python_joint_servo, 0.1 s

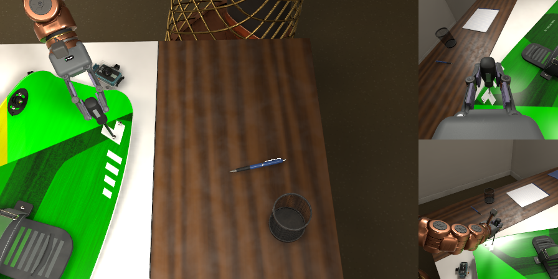R joints -14 18 7 15 58 20 86, 753 306 220, 26 83 -50, 93 -35 -9, 26. Torso joints 520. Camera 954 839 1082, -32 -33 -89, -70 72 -1
arm.servo_j([-0.251, 0.310, 0.129, 0.255, 1.016, 0.345, 1.499])
arm.gripper.move(0.026)
torso.move(0.520)

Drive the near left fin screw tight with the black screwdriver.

arm.servo_j([-0.250, 0.311, 0.128, 0.254, 1.015, 0.347, 1.506])
arm.gripper.move(0.001)
